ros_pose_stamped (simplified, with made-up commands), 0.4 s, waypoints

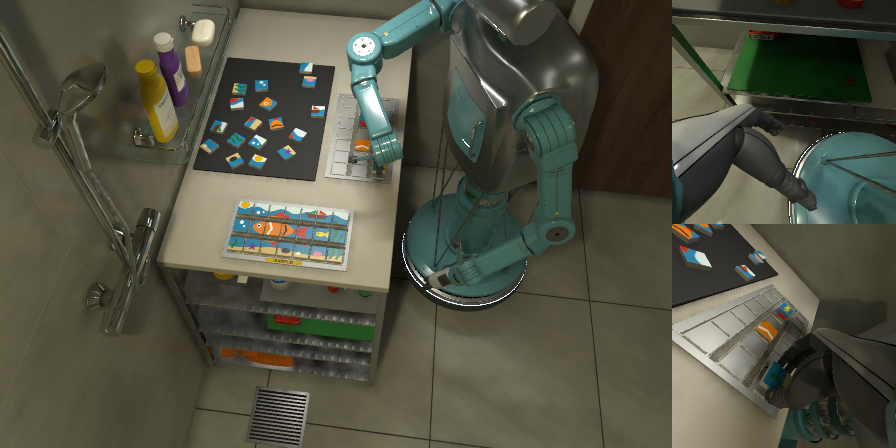R 373 -14 843, 0 0 -100, -42 -91 0, 36, tips 15 21 124, 21 72 125, 4 72 126. L 213 190 472, -42 -52 -75, -87 -3 50, 96, tips 15 12 123, 21 -106 124, 4 -106 125. Base. Camera 816 984 2219, -16 -52 -84, -95 30 0
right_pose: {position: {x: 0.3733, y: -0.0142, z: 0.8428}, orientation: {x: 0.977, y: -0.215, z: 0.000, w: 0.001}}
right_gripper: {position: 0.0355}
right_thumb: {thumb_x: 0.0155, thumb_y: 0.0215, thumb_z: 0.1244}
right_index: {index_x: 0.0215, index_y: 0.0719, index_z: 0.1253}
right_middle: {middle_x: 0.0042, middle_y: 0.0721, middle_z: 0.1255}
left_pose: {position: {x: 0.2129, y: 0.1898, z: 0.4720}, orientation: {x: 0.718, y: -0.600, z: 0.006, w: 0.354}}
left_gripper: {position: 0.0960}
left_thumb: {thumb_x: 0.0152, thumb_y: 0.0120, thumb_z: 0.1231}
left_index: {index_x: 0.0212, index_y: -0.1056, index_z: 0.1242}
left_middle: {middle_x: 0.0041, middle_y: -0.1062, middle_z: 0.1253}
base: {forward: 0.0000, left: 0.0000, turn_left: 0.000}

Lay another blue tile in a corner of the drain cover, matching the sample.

right_pose: {position: {x: 0.3749, y: -0.0141, z: 0.8229}, orientation: {x: 0.977, y: -0.211, z: 0.000, w: 0.001}}
right_gripper: {position: 0.0208}
right_thumb: {thumb_x: 0.0161, thumb_y: 0.0316, thumb_z: 0.1227}
right_index: {index_x: 0.0212, index_y: 0.0652, index_z: 0.1242}
right_middle: {middle_x: 0.0043, middle_y: 0.0676, middle_z: 0.1244}
left_pose: {position: {x: 0.2128, y: 0.1898, z: 0.4721}, orientation: {x: 0.718, y: -0.600, z: 0.006, w: 0.354}}
base: {forward: -0.0001, left: -0.0001, turn_left: 0.000}
